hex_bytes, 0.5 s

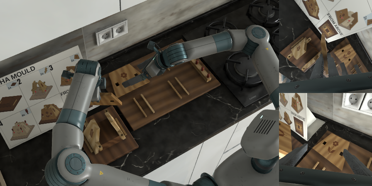R -13 1309 938, -65 75 15, 46 23 86, 128. L -150 1213 773, 2 96 26, 0 -26 96, 13. Base. Camera 1430, 1 84 54, 100 -1 0

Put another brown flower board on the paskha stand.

9F094D9EC52858CA710008E77A59AF82493239AFFF800800800
